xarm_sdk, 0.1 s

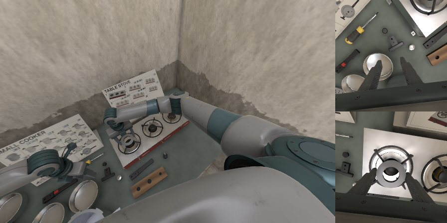R 519 115 153, 0 0 -100, 30 -95 0, 83. L 365 330 187, 0 0 -100, -26 -97 0, 53. Base. Camera 127 -23 852, 58 -22 -78, -35 -94 0
right.set_servo_cartesian([518.7, 115.5, 152.9, 179.9, 0.0, 17.7])
right.set_gripper_position(553)
left.set_servo_cartesian([365.2, 329.7, 186.7, 179.8, -0.1, -15.1])
left.set_gripper_position(354)
base.move(0.0, 0.0, 0.0)

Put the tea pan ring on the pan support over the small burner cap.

right.set_servo_cartesian([519.4, 115.5, 133.9, 179.9, -0.1, 17.7])
right.set_gripper_position(486)
left.set_servo_cartesian([365.2, 329.5, 186.7, 179.9, -0.1, -15.1])
